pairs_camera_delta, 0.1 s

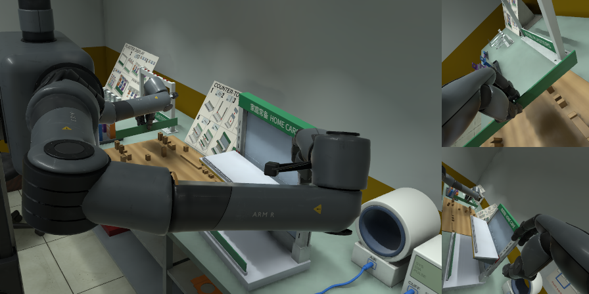R 148 46 788, -1 59 81, 8 -80 59, 50, tips 17 13 124, 27 80 125, 6 80 125, -16 80 121. L -304 -89 1791, -6 91 42, 56 37 -74, 0, tips 16 -40 123, 24 -54 124, 6 -52 124, -13 -50 121. Base. Camera 764, 5 -91 -41

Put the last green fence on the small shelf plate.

R: position x=+0 y=+0 z=+0 grip=+1 thumb thumb_x=+0 thumb_y=+0 thumb_z=+0 index index_x=+0 index_y=+0 index_z=+0 middle middle_x=+0 middle_y=+0 middle_z=+0 ring ring_x=+0 ring_y=+0 ring_z=+0 | L: position x=+18 y=-7 z=-49 rotation rx=-0.3 ry=+4.7 rz=+2.1 thumb thumb_x=+5 thumb_y=-32 thumb_z=-17 index index_x=-2 index_y=+19 index_z=-10 middle middle_x=+0 middle_y=+9 middle_z=-5 ring ring_x=+1 ring_y=+6 ring_z=-3 | base forward=+0 left=+0 turn_left=+0.0
